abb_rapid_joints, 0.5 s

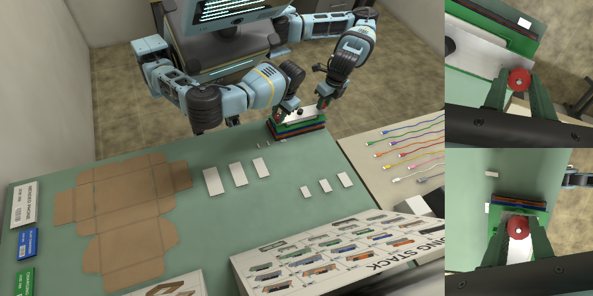R joints 137 -5 -94 98 -74 82 -2, 353 113 97, -1 0 -100, -97 -23 0, 27. L joints 131 70 -90 131 -80 95 64, 383 302 99, 0 0 -100, -5 100 0, 28. Torso joints 366. Base. Camera 817 -348 867, -47 23 -85, 44 90 0
T_ROB_R: MoveAbsJ [137.0,-5.1,-94.4,98.2,-73.7,81.8,-2.1], vmax, fine, tool0;
T_ROB_R: g_MoveTo 27.3;
T_ROB_L: MoveAbsJ [131.0,70.2,-90.0,131.0,-80.4,95.4,64.3], vmax, fine, tool0;
T_ROB_L: g_MoveTo 27.7;
Set_torso [365.6];
Set_base [0.0,0.0,0.0];

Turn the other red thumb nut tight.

T_ROB_R: MoveAbsJ [143.7,-6.2,-100.4,97.9,-67.4,75.6,61.4], vmax, fine, tool0;
T_ROB_R: g_MoveTo 22.4;
T_ROB_L: MoveAbsJ [129.3,70.0,-88.2,130.9,-80.7,96.2,-1.5], vmax, fine, tool0;
T_ROB_L: g_MoveTo 22.0;
Set_base [0.0,-0.2,0.0];
